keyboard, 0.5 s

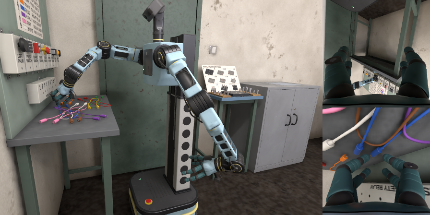R -602 234 1077, -59 76 29, -44 0 -90, 26, tips 19 -21 131, 19 21 131, -19 21 131, -19 -21 131. L 150 497 804, -83 39 41, -39 12 -91, 112, tips 19 66 131, 19 -66 131, -19 -66 131, -19 66 131. Base. Camera 1101, 1 24 97, 100 -2 0

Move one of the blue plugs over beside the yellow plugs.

R> a11 f19 w4 i2 j4 x1
